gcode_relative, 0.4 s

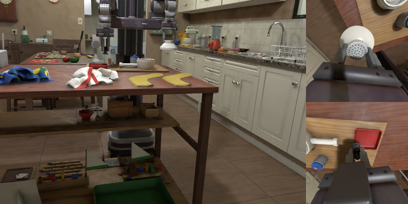R 568 -237 986, -1 1 -100, 24 -97 -1, 21. L 443 191 1042, 1 0 -100, -51 -86 0, 57. Base. Camera 2162 -284 1091, -94 21 -26, 21 98 4

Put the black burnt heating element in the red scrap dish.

T1 G91 G1 X1.2 Y-33.3 Z-43.0 A0.0 B-0.1 C-13.9 S0.4
T2 G91 G1 X0.1 Y-0.5 Z0.1 A0.0 B0.0 C0.0 S47.2
